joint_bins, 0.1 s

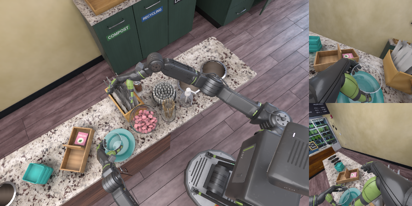R joints 93 9 -43 43 76 -66 44, 696 1 310, -2 80 -61, 100 2 0, 96, tips 15 -12 123, 21 106 124, 4 106 126, -12 107 122, -28 104 102. L joints 70 41 -56 71 -98 47 -134, 685 189 103, 13 -73 -67, -98 -18 0, 78, tips 15 2 125, 21 -92 125, 4 -89 125, -12 -86 121, -27 -86 110. Torso joints 400. Camera 346 217 1019, 25 -33 -91, -88 -47 -7

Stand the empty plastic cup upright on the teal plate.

128 128 128 127 128 128 128 255 128 128 128 128 128 128 128 128 128 128 128 128 128 128 128 128 128 128 128 128 128 128 167 128 128 128 128 128 128 128 128 128 128 128 128 128 128 128 128
